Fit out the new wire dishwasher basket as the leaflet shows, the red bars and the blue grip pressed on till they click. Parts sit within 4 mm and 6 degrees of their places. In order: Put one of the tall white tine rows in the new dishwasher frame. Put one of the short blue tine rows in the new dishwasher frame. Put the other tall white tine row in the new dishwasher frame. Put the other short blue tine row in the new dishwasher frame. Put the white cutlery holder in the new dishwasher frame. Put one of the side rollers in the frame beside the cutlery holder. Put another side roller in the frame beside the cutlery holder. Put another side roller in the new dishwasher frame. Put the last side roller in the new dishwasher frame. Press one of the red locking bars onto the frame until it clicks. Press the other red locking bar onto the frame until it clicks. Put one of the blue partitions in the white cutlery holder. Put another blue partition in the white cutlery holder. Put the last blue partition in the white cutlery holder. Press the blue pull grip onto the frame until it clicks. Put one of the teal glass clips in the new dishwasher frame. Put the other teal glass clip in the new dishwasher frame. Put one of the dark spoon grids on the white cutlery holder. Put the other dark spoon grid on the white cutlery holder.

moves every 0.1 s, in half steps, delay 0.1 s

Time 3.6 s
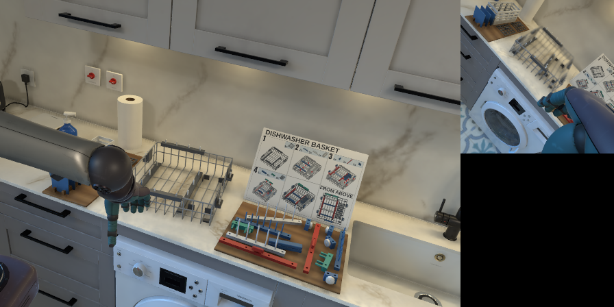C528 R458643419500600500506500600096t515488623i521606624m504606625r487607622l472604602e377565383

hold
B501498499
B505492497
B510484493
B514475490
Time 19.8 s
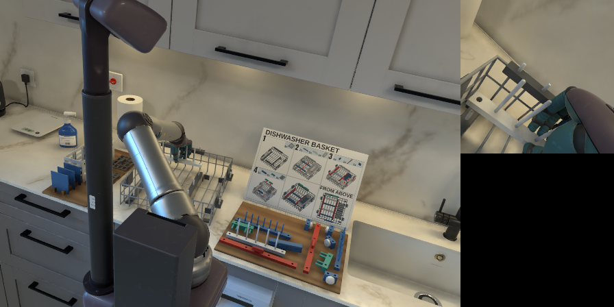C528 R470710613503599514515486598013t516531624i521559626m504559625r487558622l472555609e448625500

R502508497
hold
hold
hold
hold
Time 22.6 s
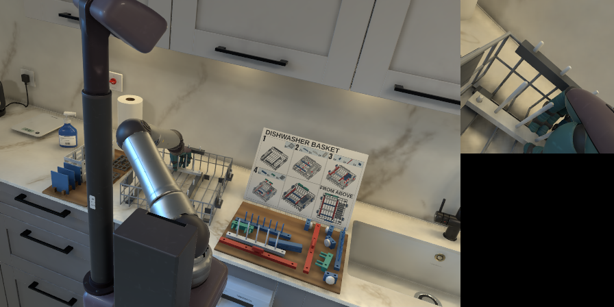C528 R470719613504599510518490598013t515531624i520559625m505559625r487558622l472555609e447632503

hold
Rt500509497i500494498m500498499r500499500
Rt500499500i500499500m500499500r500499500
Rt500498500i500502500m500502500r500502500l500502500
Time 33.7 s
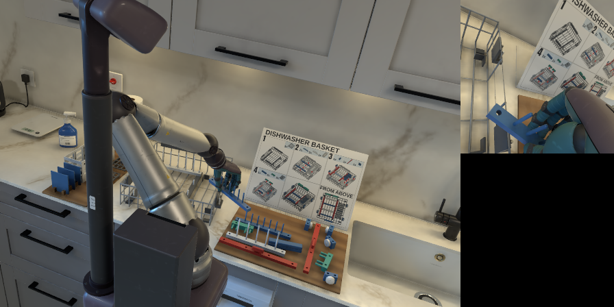C528 R511692544503600501567498574013t515531625i522559626m504559625r487557622l472555609e441599464

R327498532500450500500
R327498532500450500500
R330498531499450502500
R330504531499450502500e488500466
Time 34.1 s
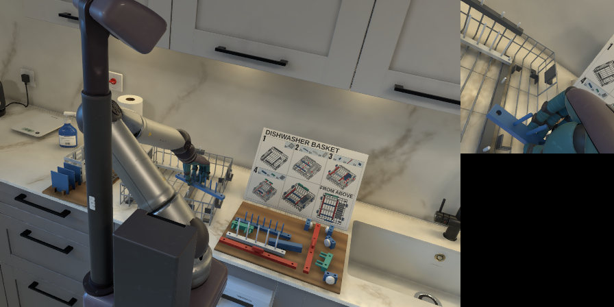C528 R483692550503600501544498590013t515531625i522559626m504559625r487557622l472555609e437598454

R333512531499450502500e489504482
R345538528499456502500e489512504
R371574524499462502500e495514534
R409598515500474500500
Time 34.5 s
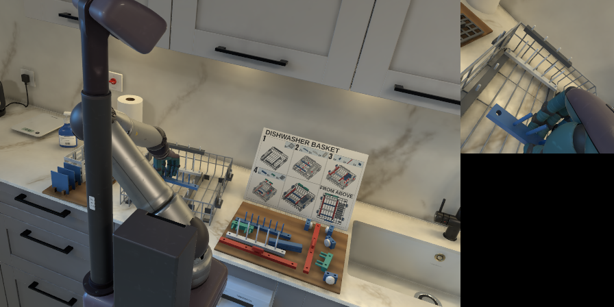C528 R457697555503600501520499598013t515531625i522559626m504559625r487557622l472555609e435600453

R451602509502484501500
R480580503
hold
R501518498
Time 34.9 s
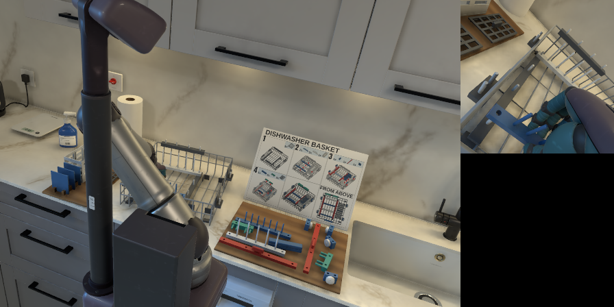C528 R450712556502600501513498599013t515531625i522559626m504559625r487557622l472555609e436602462

hold
hold
Ri499488496m501496498
hold
hold
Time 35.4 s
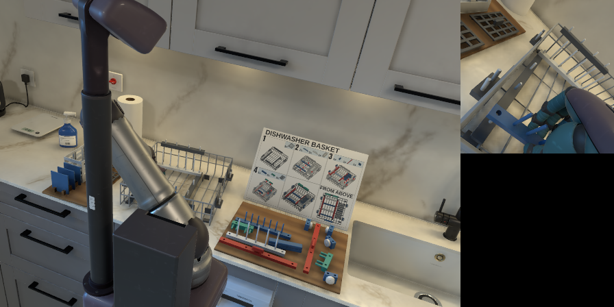C528 R450712556502600502513498599013t515531625i522559626m504559625r487558622l472555609e437602463

R504498498
R505500496
hold
hold
hold
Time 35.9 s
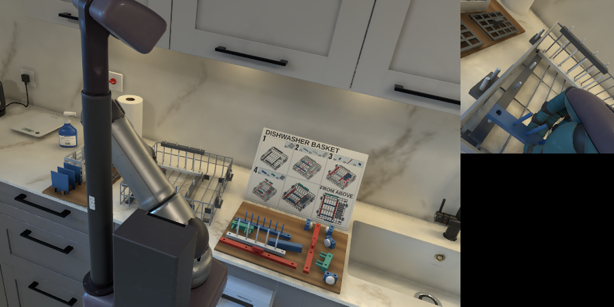C528 R451712556502600502513498599013t515531625i522559626m504559625r487558622l472555609e437601463

hold
R502500497500504500500
R504502498500506500500
hold
R501502498t500522492r501495498
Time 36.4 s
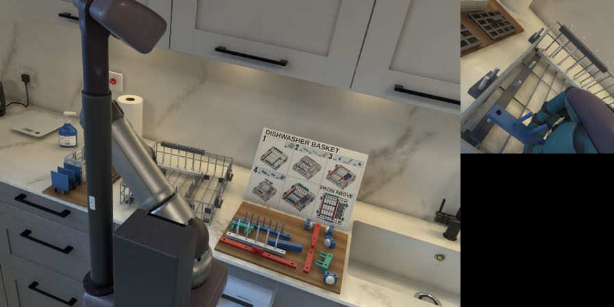C528 R451712556502600501515498599013t515531625i522559626m504559625r487558622l472555609e435603463

R501508498
R501514498
R502514497
hold
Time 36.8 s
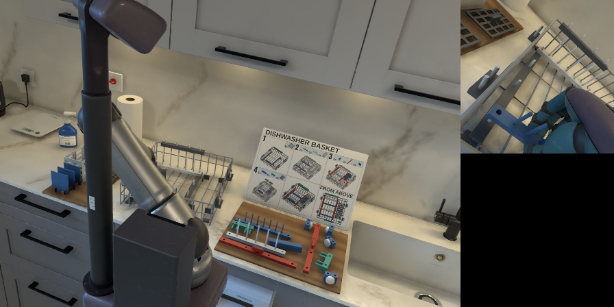C528 R451714556502600501515498599013t515531625i522559626m504559625r488558622l472555609e436603464

hold
hold
R501508498
R501516498503500500500
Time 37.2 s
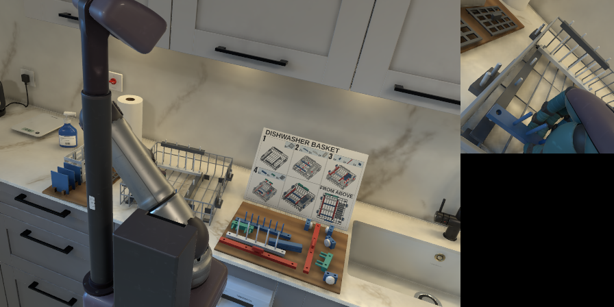C528 R451715556502600501515498599013t515531625i522559626m504559625r488558622l472555609e436603464

R501522498
R504522498
R502516497
hold
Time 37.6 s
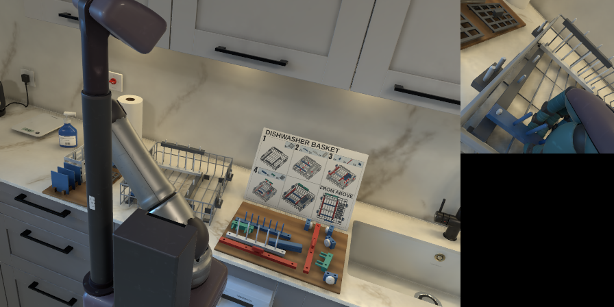C528 R451719556502600503515497599013t515531625i522559626m504559625r488558622l472555609e438603468

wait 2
Rt500516495i499490497m500497499r500496498
Rt500506499i500497499m500499500r500499499
Rt500499500i500501500m500501500r500501500l500501500
Rt500497500i500503500m500503500r500503500l500504500
Rt500495500i500505500m500505500r500505500l500506500
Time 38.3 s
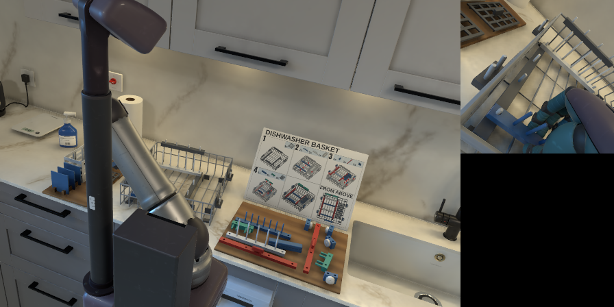C528 R451719556502600503515497599017t515529625i522561626m504561626r488559622l472556609e438603468

Rt500494499i500509499m500507500r500509500l500512500
Rt500498499i500506499r500507500l500510500
Ri499502500m500502500l500508500
R501494498t500502500l500503500
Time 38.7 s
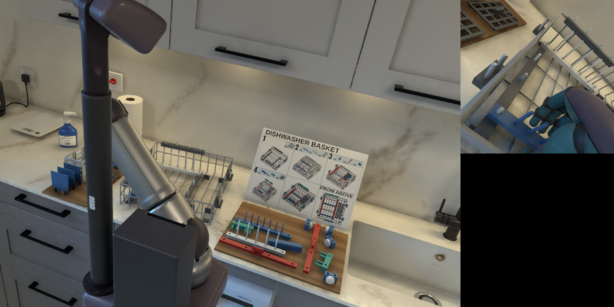C528 R451719556502600503515497599027t515525624i521568626m504567626r487568622l472569609e438603468

R501472498
R503444500r500499500
R506406495
R514378491
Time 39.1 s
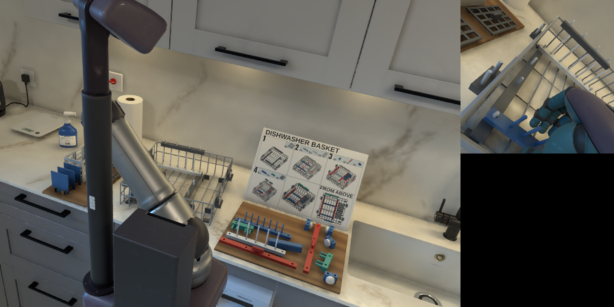C528 R451712556503600503515497599025t515527624i521567626m504567626r487567622l472569609e436602462

R537368480499502502500e502468417
R563376469497504500500e523458428
R596404454496506502500e550444445
R623434441493508502500
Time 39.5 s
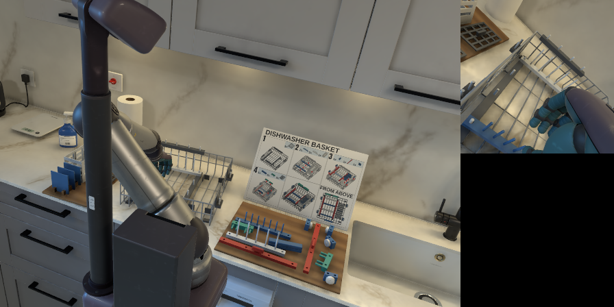C528 R461691551502600502517498598025t515527624i521567626m504567626r487567622l472569609e439595450

R643464431493508502500
R653484427492508504500
R659496423492508504500
R660500421490510503500e612450490
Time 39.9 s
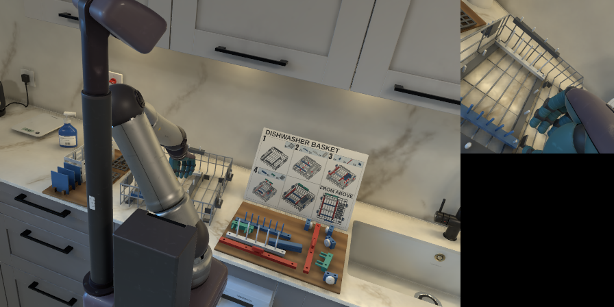C528 R483688541500600498521502598025t515527624i521567626m504567626r487567622l472569609e457584447

R660500421492510501500e604460487
R657500422492510501500e598468485
R659500423492508501500e597474487
R659500423492508501500e590480489
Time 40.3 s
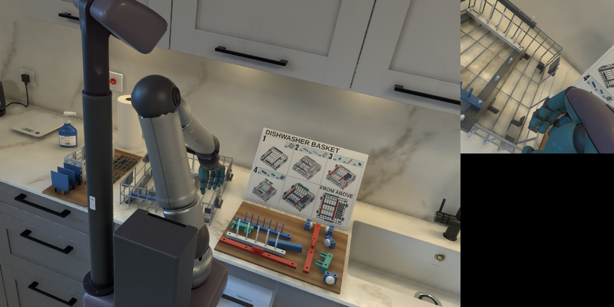C528 R508688528498600493527507596025t515527624i521567626m504567626r487567622l472569609e474577444

R655500425492508501500e574488497
R649500426493508502500e548494516
R640508432493508502500e519504551
R631518437494508501500e510512582
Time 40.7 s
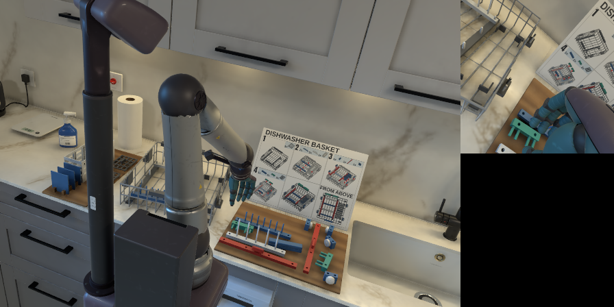C528 R533688516496599489531511595025t515527624i521567626m504567626r487567622l472569609e484576446

R610536449494508501500e514518599
R576554464e525522598
R544558478
R519542487
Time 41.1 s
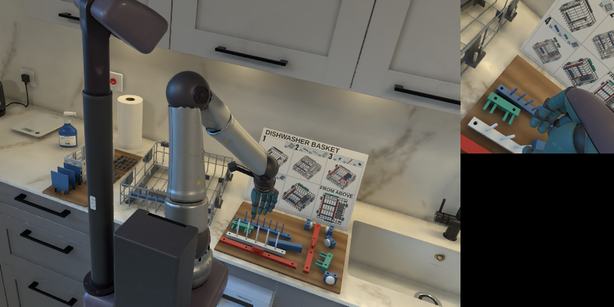C528 R547695510495599487534514593025t515527624i521567626m504567626r487567622l472569609e487579461

hold
hold
R500500497
hold
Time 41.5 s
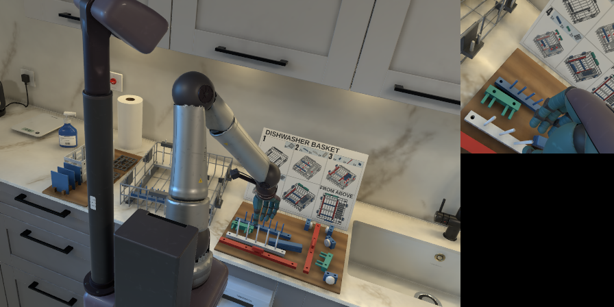C528 R548698509495599487534514593025t515527624i521567626m504567626r487567622l472569609e488580464

hold
hold
hold
R498498499
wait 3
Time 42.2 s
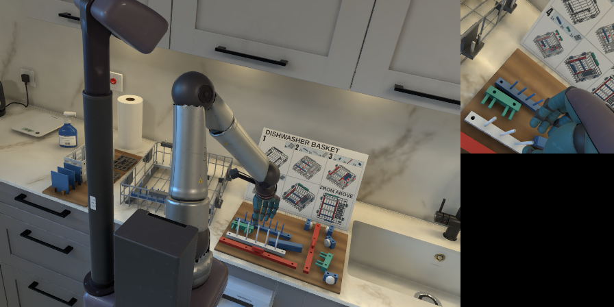C528 R547698509495599487534514593025t515527624i521567626m504567626r487567622l472569609e488580464

R500522497
R500548497
R501574496
R502586497e533540587
R502588497
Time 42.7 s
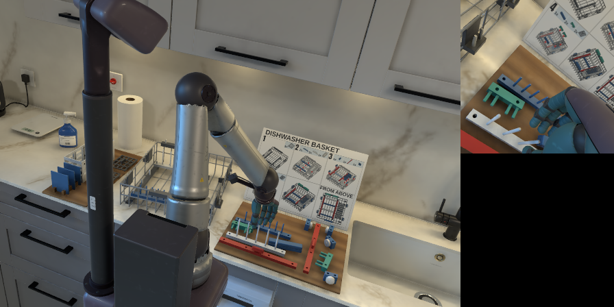C528 R547705509495599487534514593025t515527624i521567626m504567626r487567622l472569609e492583473

R500584497
R500570497
R500552497
R501530496
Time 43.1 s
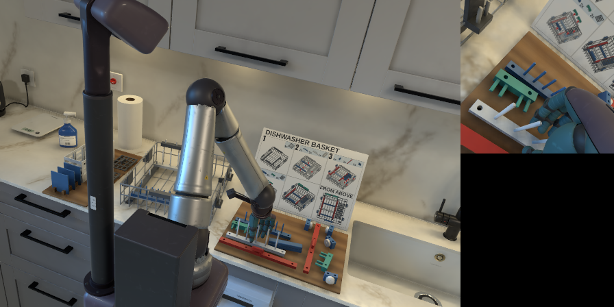C528 R547719509495599487534514593025t515527624i521567626m504567626r487567622l472569609e496591485

hold
hold
R500504497498500499500t500505500i500494500m500494500r500495500l500495500
hold
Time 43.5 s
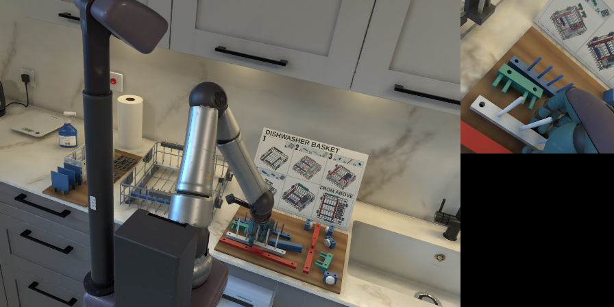C528 R548721510495599488534513593023t515528624i521566626m504565626r487566622l472568609e497592487

Rt500505500i500493500m500494500r500495500l500494500
R499502494t500502500i500493500m500494500r500495500l500494500
Rt500503499i500497499m500499499r500493500l500493500
Rt501511497i500495498m500498498
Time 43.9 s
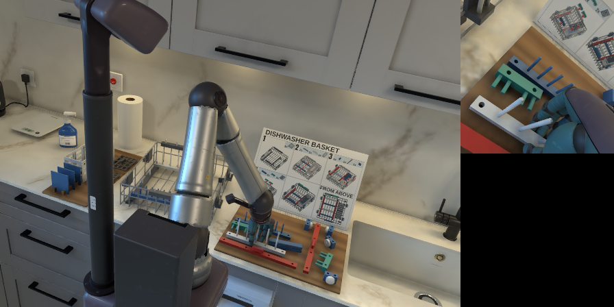C528 R548721510496599487534513593015t515529625i521560626m504560626r487560622l472561610e497592487

Rt501518494i500493497m500498498r500497499
Rt501520494i500492497m500497499r500497499
R500500497i499491497m500496499l500499500
R500490497r501497499
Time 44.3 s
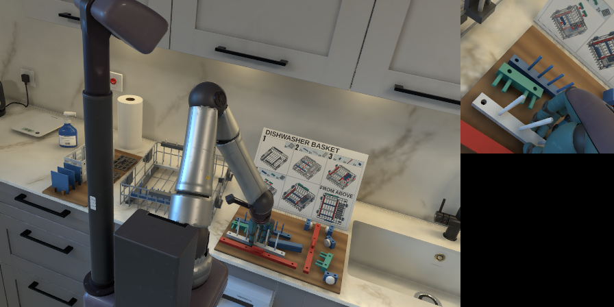C528 R548721509496599487534514593013t516531624i521560626m504560625r487558622l472557609e497592487

R500478497r501496499
R500466497i500490496
R500462497
R501470498
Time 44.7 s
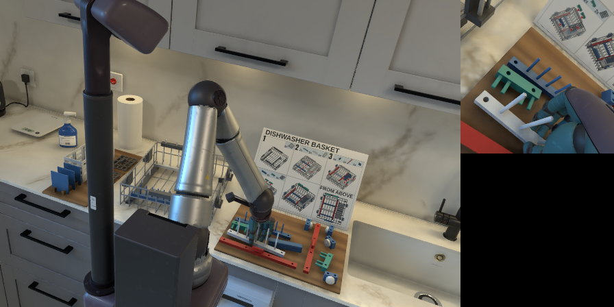C528 R547718509496599487534514593013t516532624i521561626m504560625r487557622l472556609e495589482

hold
hold
hold
hold
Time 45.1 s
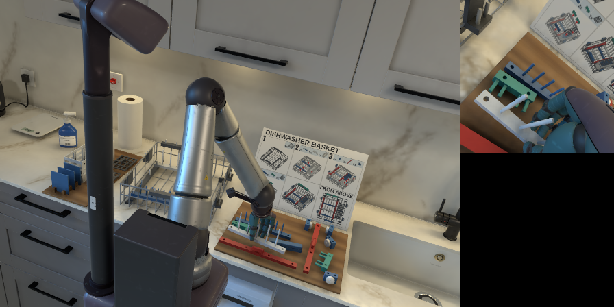C528 R548715509495599487534514593013t516532624i521561625m504560625r487557622l472556609e495588480

R498472499
R496444499
R483406510500498500500e460452403
R466388522e445452382
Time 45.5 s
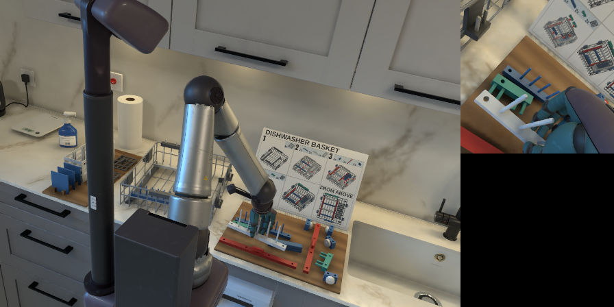C528 R547708510495599487534514593013t516532624i521560625m504560625r487557622l472556609e492583472

R439392542500494500500t499517494r500496498e440460386
R414412563500494500500e440476409
R391444581500492500500e439492448
R374470593498490499500e432506485
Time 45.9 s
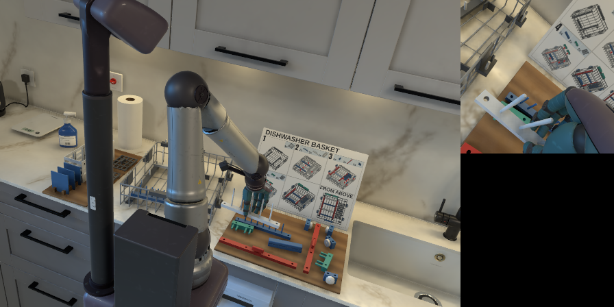C528 R532692521496599486530514594013t516532624i521560625m504559625r487557622l472556609e482578457

R364488601498488499500e423518513
R360496603498488499500e415528527
R357498603500488500500e409536532
R357500603500490500500e407542536
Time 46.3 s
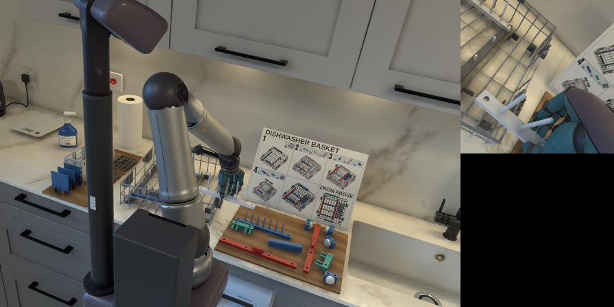C528 R513691536498599485525515596013t516532624i521560625m504559625r487557622l472556609e469582460

R358498602500488500500e407548536
R358500602500488500500e410552535
R359500600502488501500t498517494e414558536
R359500600502488501500
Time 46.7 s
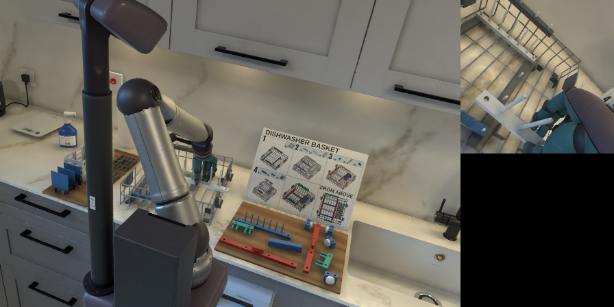C528 R490691553500599485518515597013t516532624i521560625m504559625r487557622l472556609e454590466

R362508600500490500500
R366522598500490500500
R384558583500492500500e444580556
R410590565502492501500e456580560
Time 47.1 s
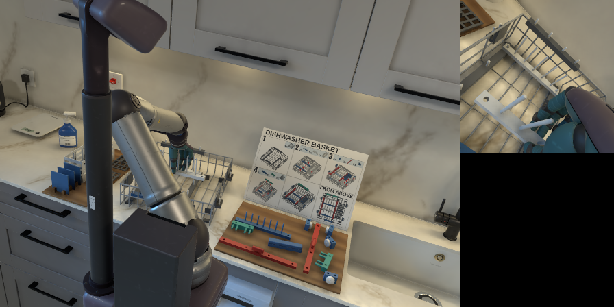C528 R468695569501599484513516598013t516532624i521560625m504559625r487557622l472556609e443602473

R446602540
R473594520
R494562505
hold
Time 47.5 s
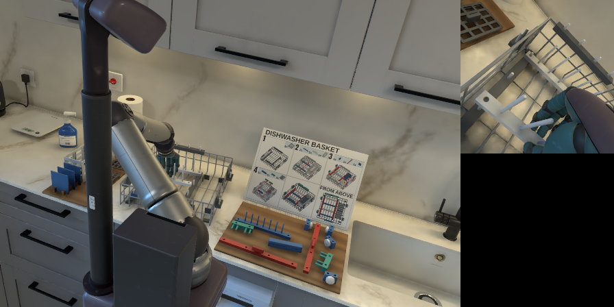C528 R460710575501599484510516598013t516532624i521560625m504559625r487557622l472556609e439611481

hold
hold
hold
Rt497517494r501496498
hold
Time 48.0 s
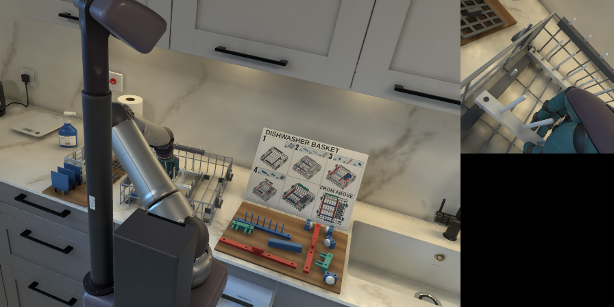C528 R460712575501599485510515598013t516532624i521560625m504559625r487557622l472556609e439611481

hold
R502496497
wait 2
R502502497499502502500
R502506497
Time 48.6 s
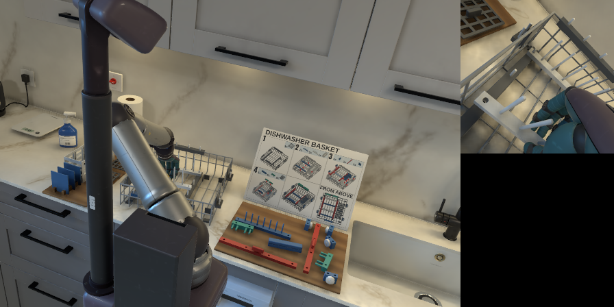C528 R460711574501599485510515598013t515532624i521560625m504559625r487557622l472556609e439611481

R502512497
R502516497499502502500
R502514497
hold
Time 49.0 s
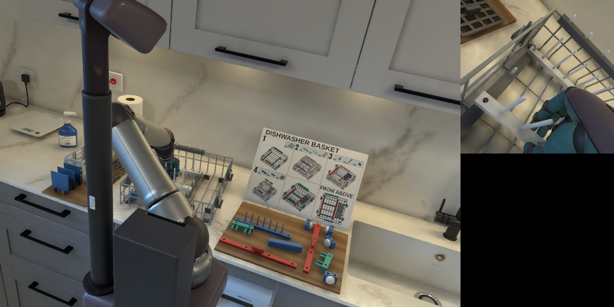C528 R461714574500599484511516598013t515532624i521560625m504559625r487557622l472556609e440612483

hold
hold
R502506497
R501514498
R502522497
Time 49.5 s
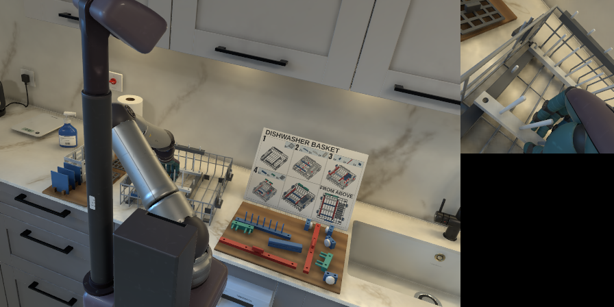C528 R461715574499599484512516598013t515532624i521560625m504559625r487557621l472556609e440613483

R501524498
hold
R502508497
hold
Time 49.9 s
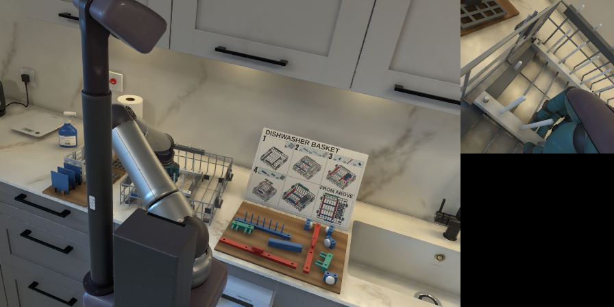C528 R461718574499599484512516598013t515532624i521560625m504559625r487557621l472556609e440614485

hold
Rt498513496i500493498m500497499r501497499
Rt499505499i500498500m500499500r500499500
Rt500499500i500501500m500501500r500501500l500501500
Rt500497500i500503500m500503500r500503500l500504500
Rt500495500i500505500m500505500r500505500l500506500
R500500497t499495500i500505500m500507500r500509500l500511500
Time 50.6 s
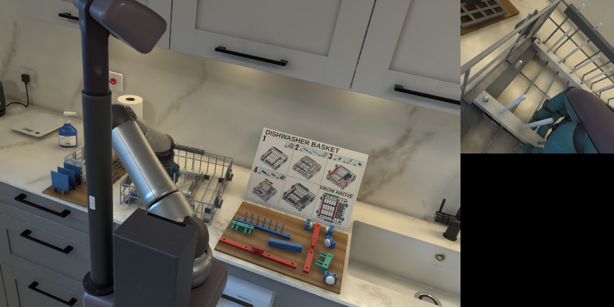C528 R461719574499599484512516598020t516528624i521564626m504563625r488560622l472560609e440614485

Rt499498500m500504500l500508500
Rl500506500
R501494498t500501500
R501472498
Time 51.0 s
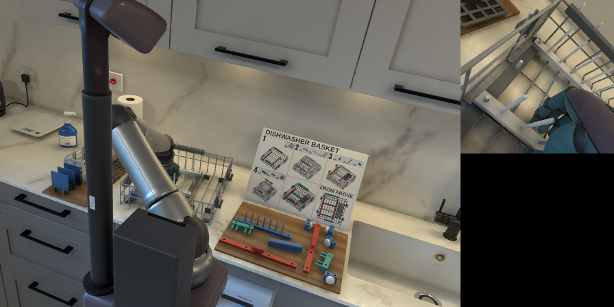C528 R461719574499599484512516598026t515526624i521567625m504567625r487567622l472569609e440614485

R502444497e494484478
R510406493e497468463
R522382487500502500500
R548376476503504500500
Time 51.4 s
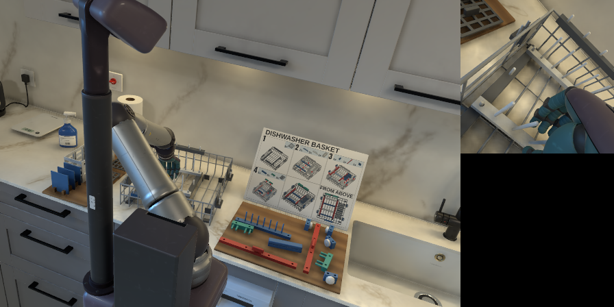C528 R462707574499599484512516598025t515527624i521567626m504567625r487568622l472569609e440609480

R576388464503506500500
R608416448506506499500
R633446437507508498500e559434464
R649472429507510498500e567438473
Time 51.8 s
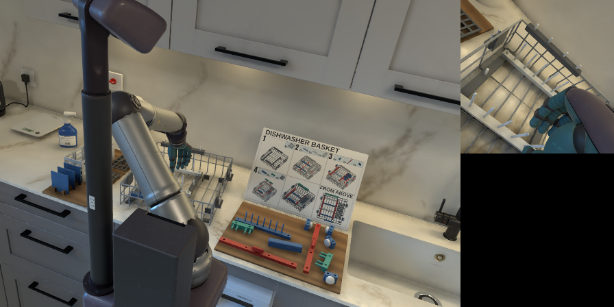C528 R477692567499599487515513598025t515527624i521567626m504567625r487568622l472569609e447598472

R656488426507510498500e577444480
R657496425507510498500e589446484
R659498423508510499500e596448484
R659500423508512499500
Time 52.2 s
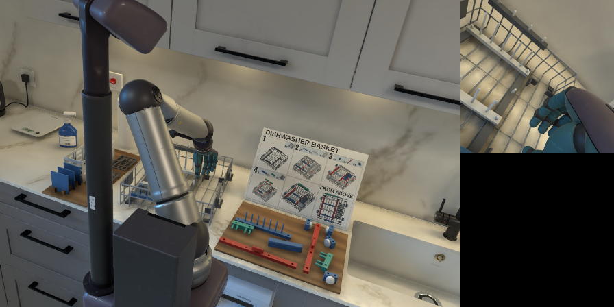C528 R502690556500600491521509597025t515527624i521567626m504567625r487568622l472569609e461588469

R659498423508512499500
R659500423508512499500
R659498423508510499500e597474490
R659500423508510499500e587484497
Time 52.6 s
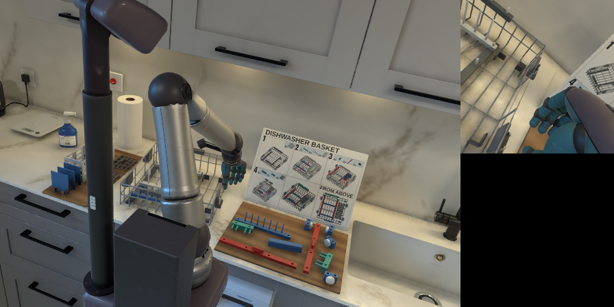C528 R531690543500600497528503596025t515527624i521567626m504567625r487568622l472569609e479582467

R655504425508510499500e577496510
R643532431507510498500e577510534
R624560440507508498500e575524560
R585582458504506498500
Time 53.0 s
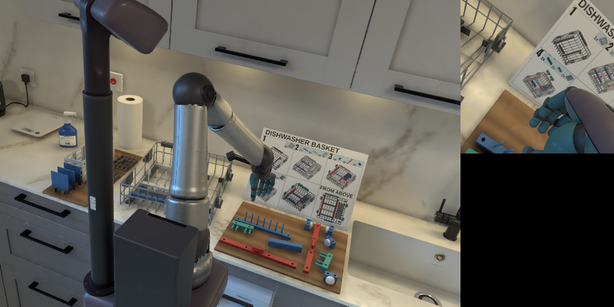C528 R551694533500600500533500595025t515527624i521567626m504567625r487568622l472569609e491583471

R548580476
R518558489
hold
hold
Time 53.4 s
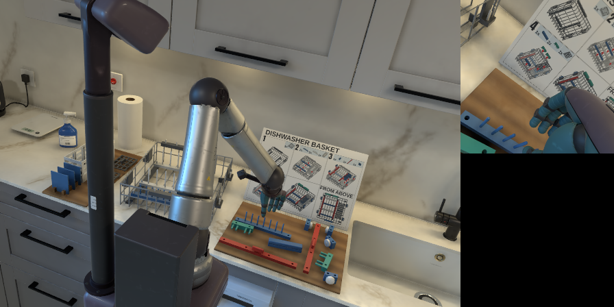C528 R557705531500600501534499594025t515527624i521567626m504567625r487568622l472569609e498588480

hold
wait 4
R498500499
hold
hold
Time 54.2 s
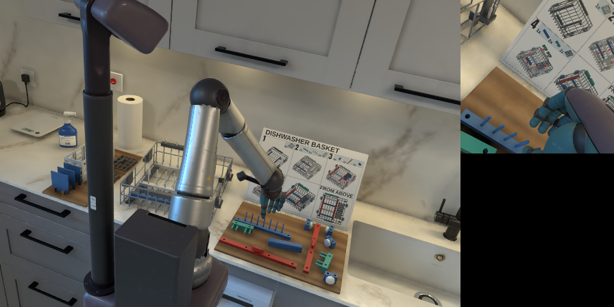C528 R557705531501600501534499594025t515527624i521567626m504567625r487568622l472569609e498588480

hold
R500516497
R501532498
R501552498
R501562498
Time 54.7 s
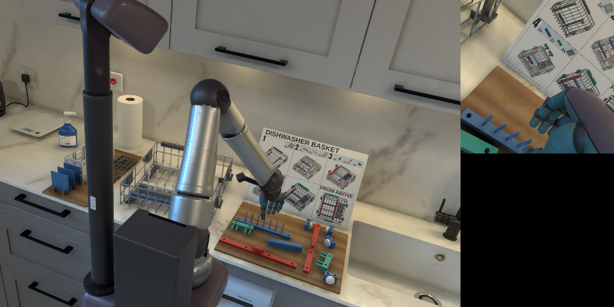C528 R557708531501600501534499594025t515527624i521567626m504567625r487568622l472569609e499590484

R501562496
R501556496
R500544497
R500534497
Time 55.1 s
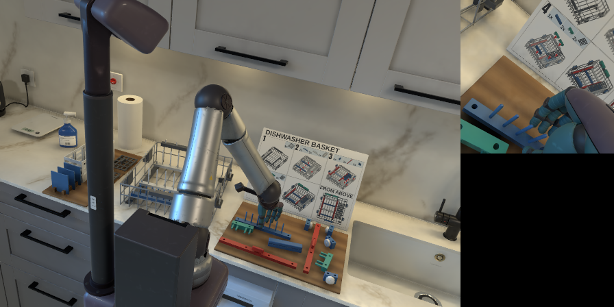C528 R557718531500600501534499594025t515527624i521567626m504567625r487568622l472569609e501596492

hold
hold
hold
Rt500505500i500495500m500495500r500495500l500494500
